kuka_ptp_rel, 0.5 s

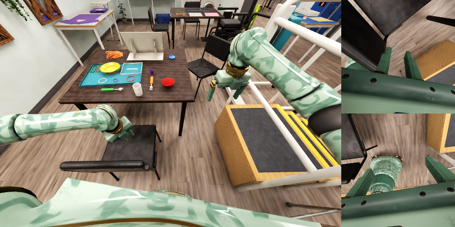R joints 77 27 -60 87 127 -141 93, 520 -163 309, -1 0 -100, 25 -97 0, 110. L joints 54 66 -80 127 77 -80 -42, 355 257 135, 16 -11 -98, 77 -61 19, 28. Torso joints 376. Base. Head 8 52. Camera 128 11 660, 61 9 -79, 14 -99 0

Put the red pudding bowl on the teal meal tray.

R: PTP_REL {A1 0.01, A2 -0.07, A3 -0.01, A4 -0.09, A5 -0.03, A6 -0.01, A7 -0.02}
L: PTP_REL {A1 -0.01, A2 0.01, A3 0.01, A4 -0.06, A5 0.02, A6 0.06, A7 -0.09}
SET_base({forward 55.4, left -70.4, turn_left 6.74})
